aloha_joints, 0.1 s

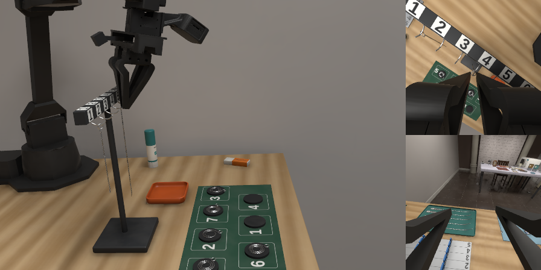R joints -43 -75 141 46 61 127, 251 -474 1112, 93 -1 -36, 4 -99 14, 66. L joints 41 15 68 11 103 72, 345 169 1038, -20 -7 -98, -48 88 3, 8. Camera 489 -405 1157, -5 95 -30, 100 4 -7
[0.720, 0.265, 1.188, 0.195, 1.791, 1.253, 0.13, -0.746, -1.304, 2.458, 0.795, 1.059, 2.216, 1.00]

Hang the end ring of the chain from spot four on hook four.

[0.720, 0.265, 1.188, 0.195, 1.796, 1.253, 0.33, -0.746, -1.304, 2.458, 0.795, 1.059, 2.216, 1.00]
